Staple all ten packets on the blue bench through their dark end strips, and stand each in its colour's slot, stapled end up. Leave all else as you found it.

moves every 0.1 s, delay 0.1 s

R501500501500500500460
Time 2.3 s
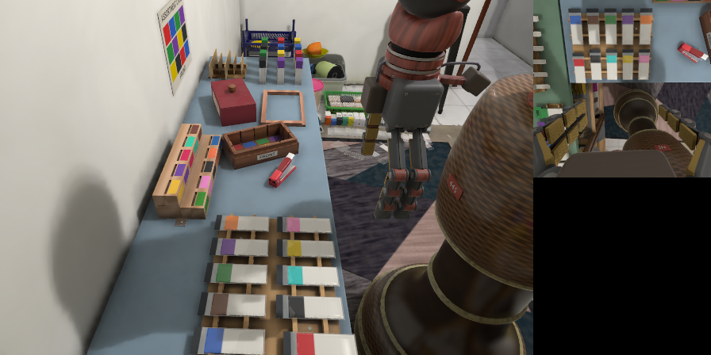C541 R542586346499600500500500600132e604435369

R499502505500498500460
R496505511500496500460
R491509522500492500500
R486513533500487500500
R483516541500483500500
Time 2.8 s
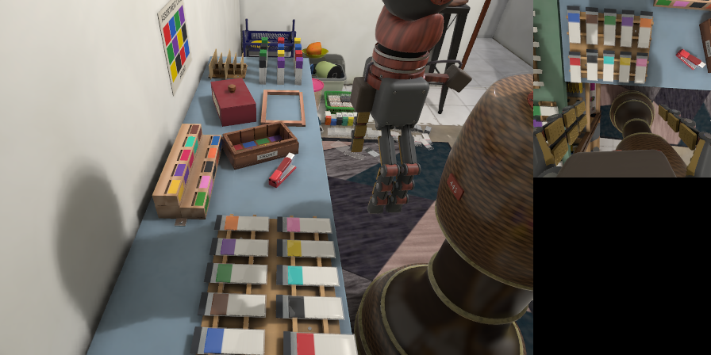C541 R539588352500600500490500600132e601436370

R481518545500482501460
R480518546500482501460
R480518546501481501460
R480518546501481501460
R480518546501481501460
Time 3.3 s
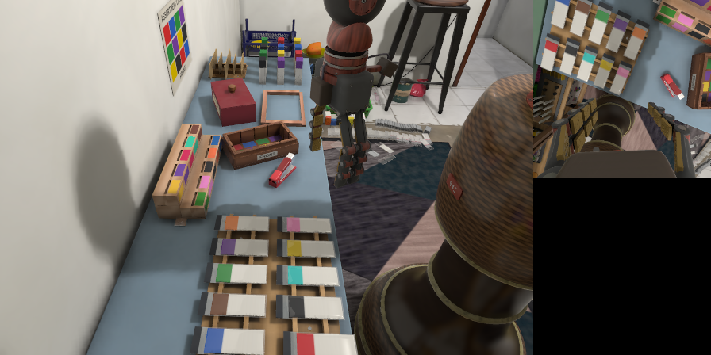C541 R529597376500600499458501591095e590442380

R479518546501481501460
R480518546501481501460
R480518546501481501468
R480518546501481501500
R482522541501484500500
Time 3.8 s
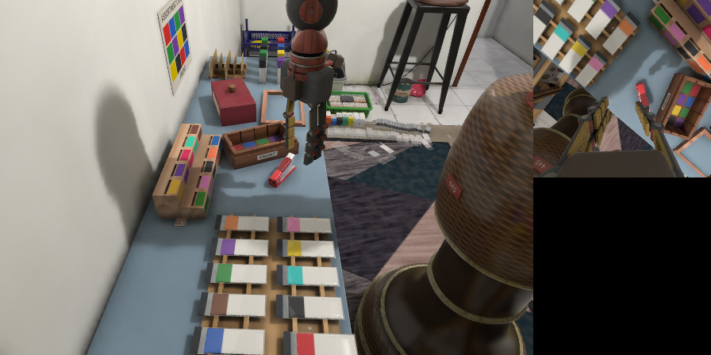C541 R518607400500600499429501571049e578451392

R485528533501487500500
R490528521501491501500
R496524509
R500515501501499501500
R501506499
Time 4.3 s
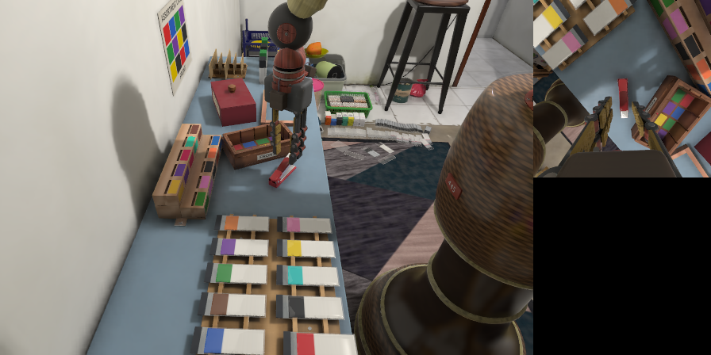C541 R512619413501600499418501558040e568463401

hold
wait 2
R501501500
hold
R502501500
R502501500
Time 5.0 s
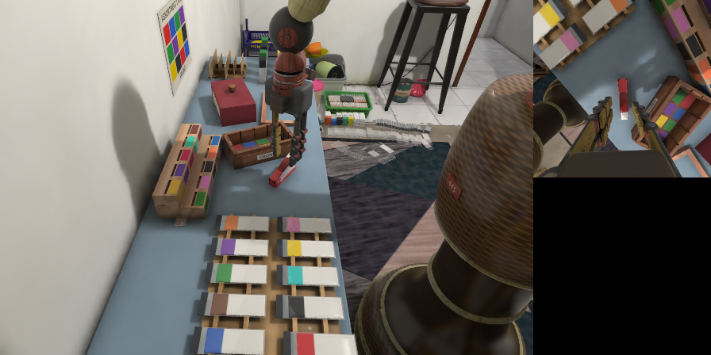C541 R512620413500600500418500557040e567464401

hold
hold
R499509499500500500494
R497518498500499500500
R497525498
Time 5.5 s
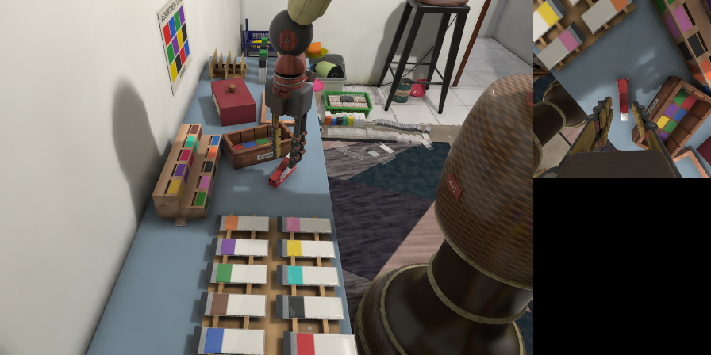C541 R512623412501600500418500557040e567464401

R497526499
R499522499
R500515500
R501507500
hold
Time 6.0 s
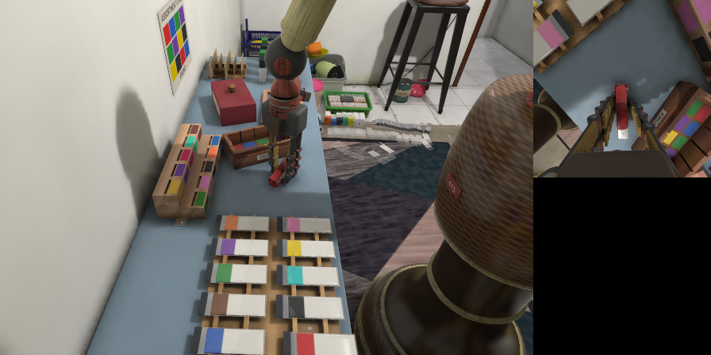C541 R510633412501600500418501557034e561473402

hold
R500500500500500501485
hold
R501501500500500500500
hold
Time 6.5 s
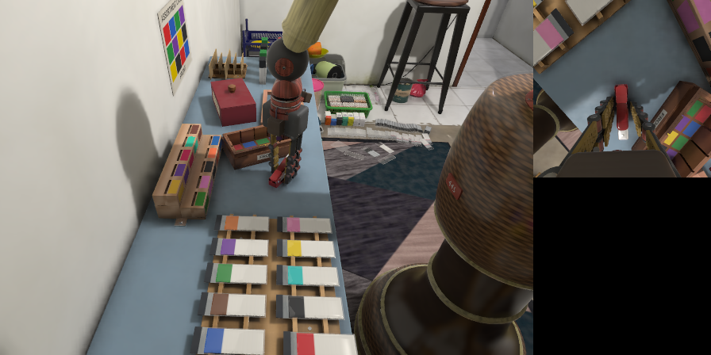C541 R511633412500600500418500557032e561473402

hold
hold
hold
R501500500500500500493
hold
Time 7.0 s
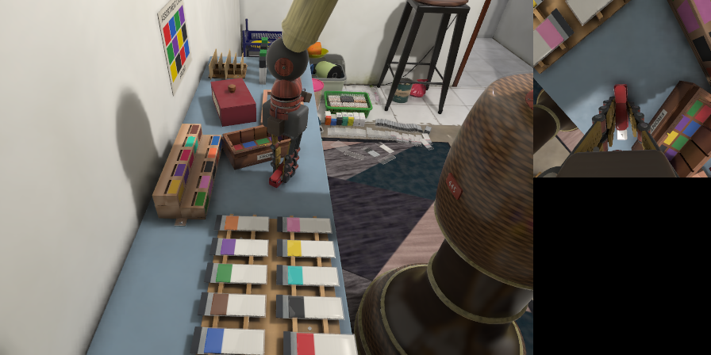C541 R511633412500600500418500557023e561473402

hold
hold
hold
hold
R503499499500504500500
R504496498500508500496
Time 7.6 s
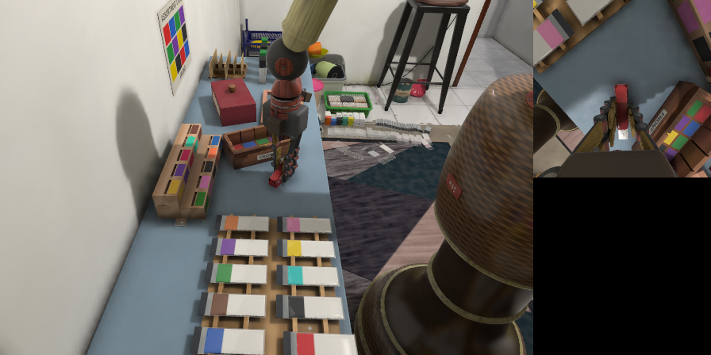C541 R511633412500600500418500557019e561473402

R506495496500513500490
R508498495500517500500
R507503496500515500500
R505506497500510500515
R503505498500505500500
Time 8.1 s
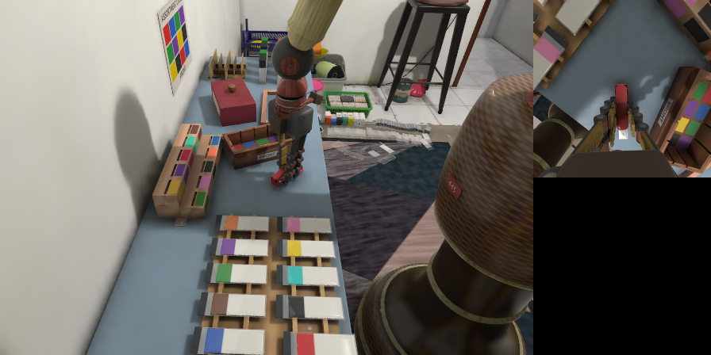C541 R514632410500600500433500574019e562472400

hold
R501502500
hold
hold
hold
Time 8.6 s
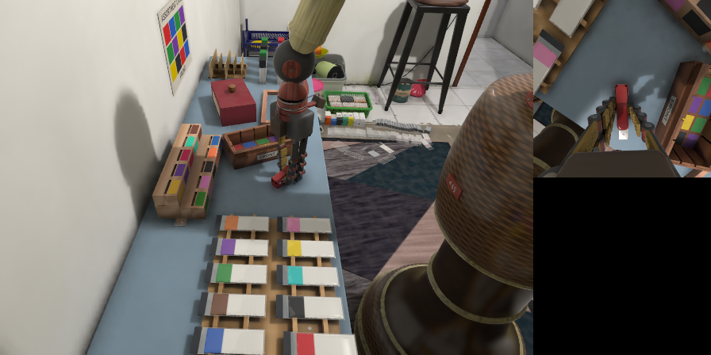C541 R514633409500600500436500577033e562472400

hold
R501492500500500500513
R501481500
R500465500
R501456496500501500500
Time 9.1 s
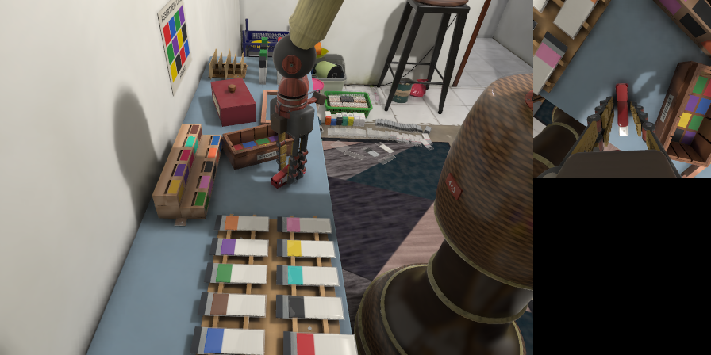C541 R514630409500600500436500577034e564469400

R499463481500507499500
R497478463501514497500
R495494451501518496500
R494501447501519497500
R497505446501519497500
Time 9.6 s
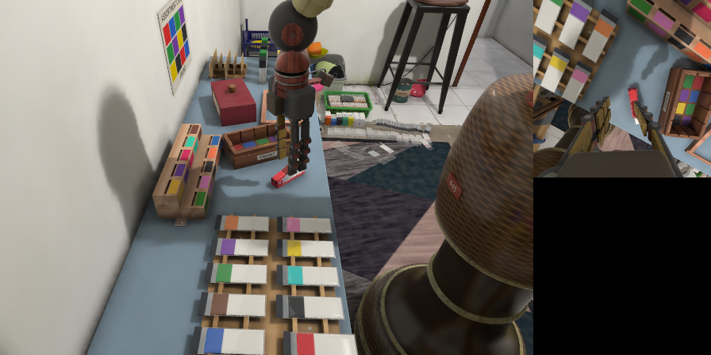C541 R512614396503600501450501587048e569459391

R497504447501519497500
R496504447500520497500
R496505447500520497500
R496506449500519497500
R497506453500517497500
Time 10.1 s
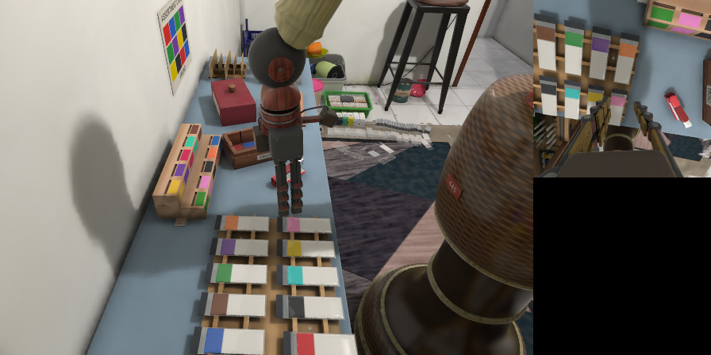C541 R510616367509600501484500599048e565464374

R498508467500512498500
R499512483499507499500
R500509495
R501504500
hold
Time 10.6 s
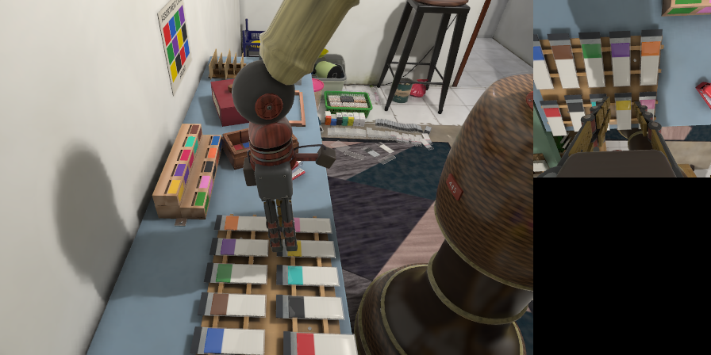C541 R508621352513599500503500600048e562469366

hold
hold
hold
R500500502
hold
hold
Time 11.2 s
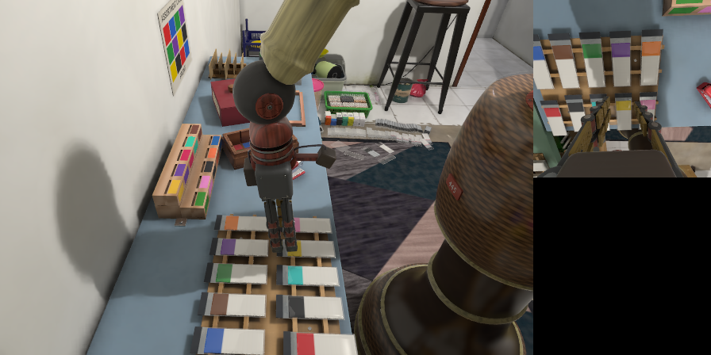C541 R508621352512599499503500600048e562469366

hold
R501507501
R501514502
R501520503
R501521502
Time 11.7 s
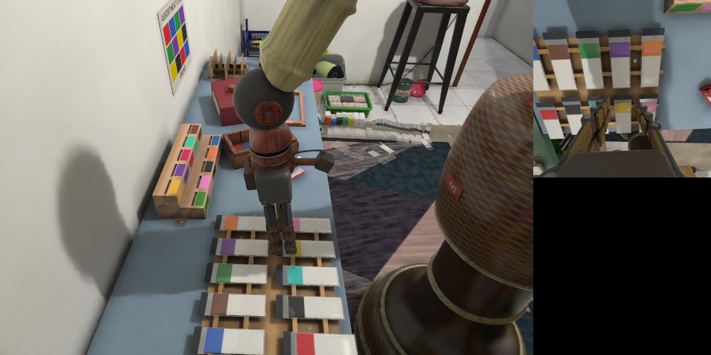C541 R508624353513599499503500600048e560471366

R501518501
R501512501
R501506501
hold
hold
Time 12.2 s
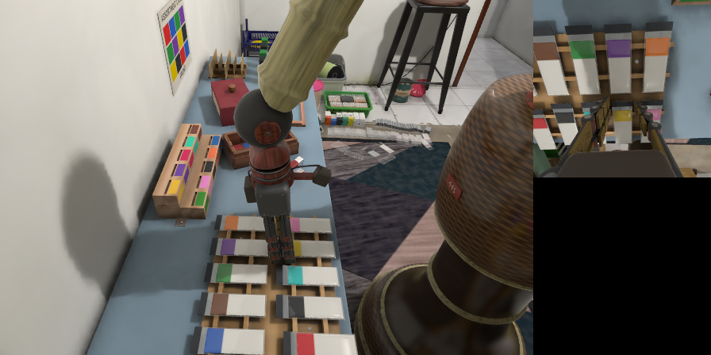C541 R508631353512599499503500600048e557476366

R501501501500500500491
hold
hold
hold
hold
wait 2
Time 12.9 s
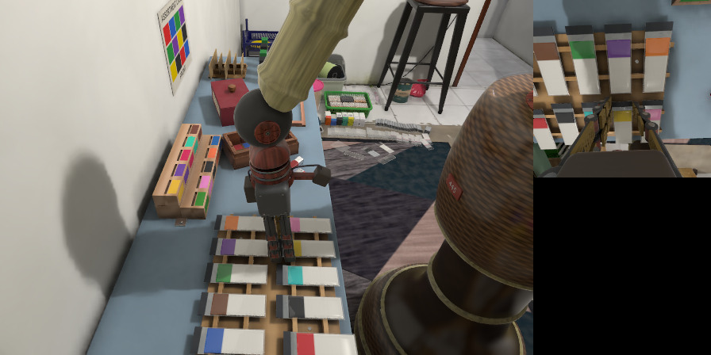C541 R508631353513599499503500600040e557476366

hold
R501494502
R502487504
R505480516500496501500
R511480529500491501500
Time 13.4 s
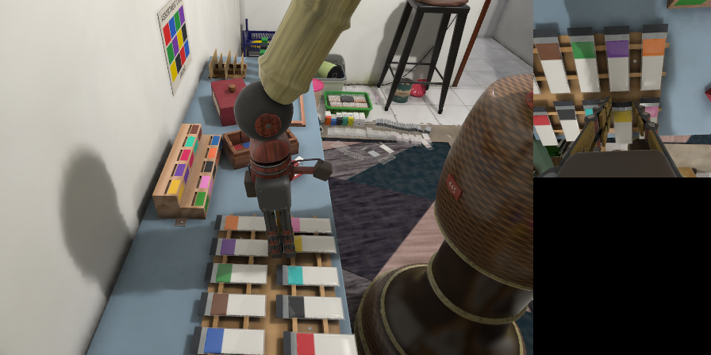C541 R508627354512599499502500600040e559474366

R514485541500488501500
R516492546500487501500
R516495548500486501500
R516496548500486500500
R516496549500486500500
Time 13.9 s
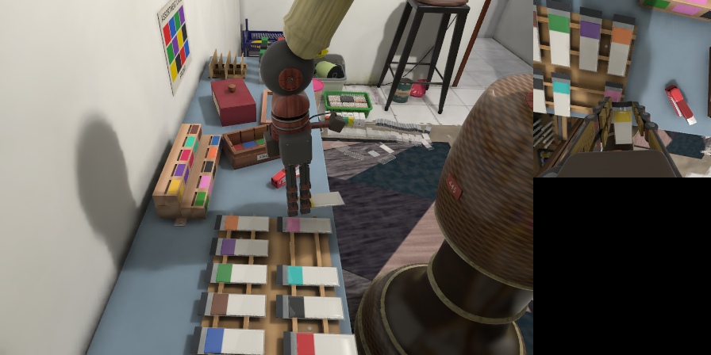C541 R516621376510600501480501598040e565465378

R516496549500486501500
R516495549500486501500
R517495548500486501500
R516495548501486501500
R516496548501486501500
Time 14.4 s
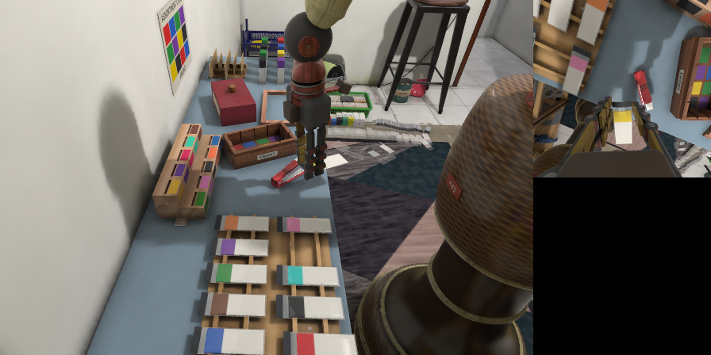C541 R524618402508600502455501589040e570460392

R515499548500486501500
R515504545500487501500
R510518532501491500500
R504530517501494500500
R501530505
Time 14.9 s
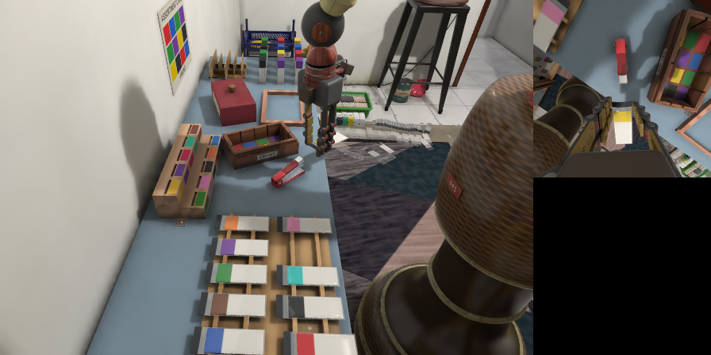C541 R531622423506600504437501578040e574459406

R500521500
R500510499
R501504499
hold
hold
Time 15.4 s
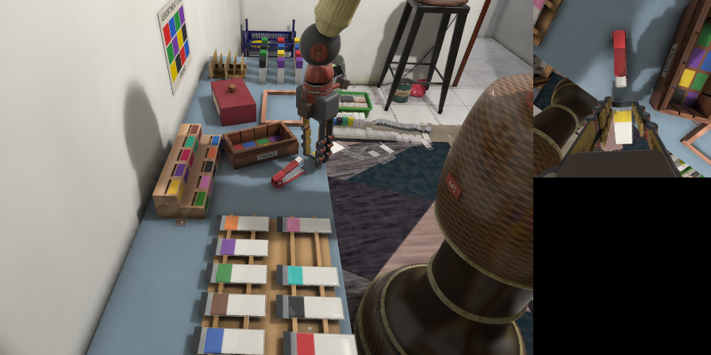C541 R531629424506600504436500577040e569466408

hold
hold
R501500499
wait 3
R496502496
R491504492
R487505489
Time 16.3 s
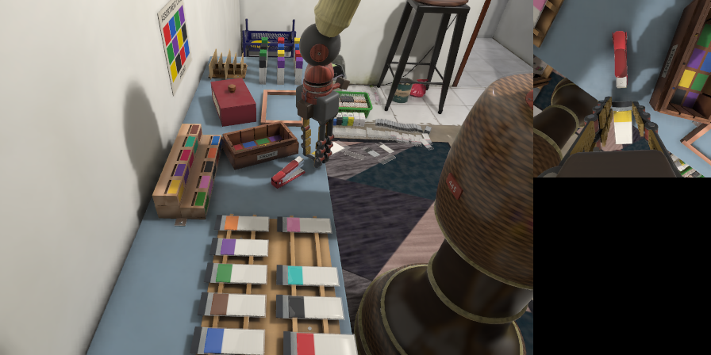C541 R530629423506600504436500577040e569466407

R486505488
R488506489
R492506492500500501507
R497504496
hold
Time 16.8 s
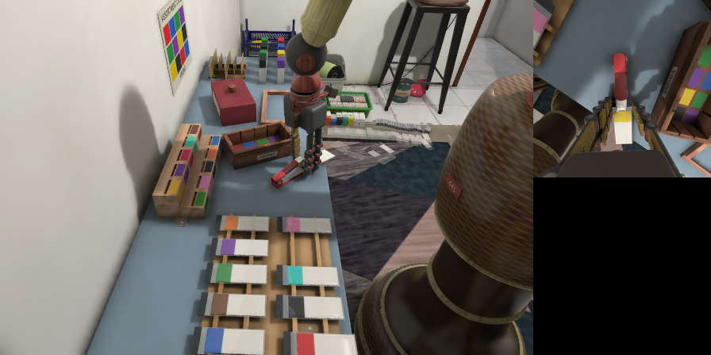C541 R524632418506600504436500577040e565470404

R501500500500500500500
hold
hold
hold
hold
R499490499499500502500
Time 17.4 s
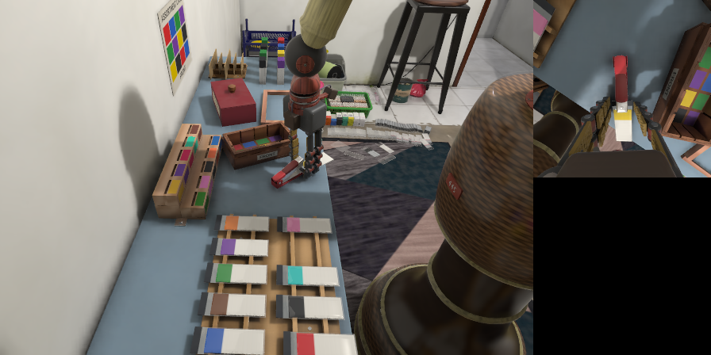C541 R523632417506600505436500577047e565470404

R497480498497500503462
R497473497497500504500
R498474496497500503500
R498483497498500502500
R499494499
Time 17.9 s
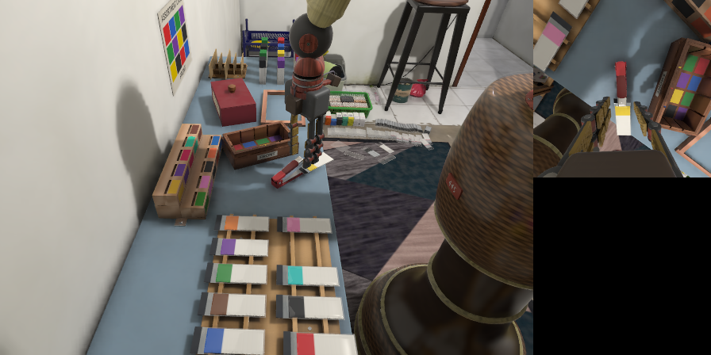C541 R522622416501600501436500577047e571462403

hold
R500501500500500500460
hold
hold
hold
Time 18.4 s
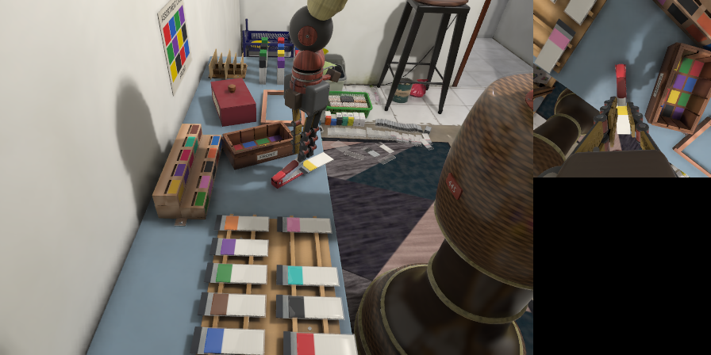C541 R521621416500600500436500577015e571461403

hold
hold
R501502500
R503505501
R504510502
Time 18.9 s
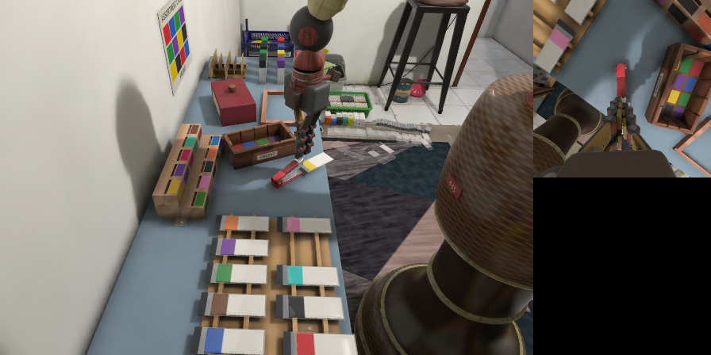C541 R522621416500600500436500577000e571461403

R504513503
R504514503
R504515502
R505517501
R505518500
